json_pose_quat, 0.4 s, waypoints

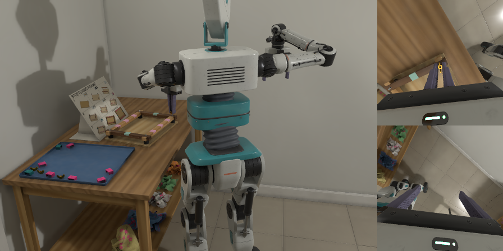R 310 -429 1077, 0 0 -100, 0 -100 0, 128. L 589 106 847, 0 1 -100, -83 -56 -1, 14. Base. Camera -1529 538 1623, 90 -23 -38, -25 -97 -3
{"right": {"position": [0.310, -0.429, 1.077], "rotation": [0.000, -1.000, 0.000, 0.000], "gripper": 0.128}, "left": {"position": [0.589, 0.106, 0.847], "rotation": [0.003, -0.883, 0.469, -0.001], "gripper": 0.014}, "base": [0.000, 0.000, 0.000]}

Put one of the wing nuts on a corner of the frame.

{"left": {"position": [0.589, 0.106, 0.838], "rotation": [0.003, -0.744, 0.668, 0.000], "gripper": 0.000}}
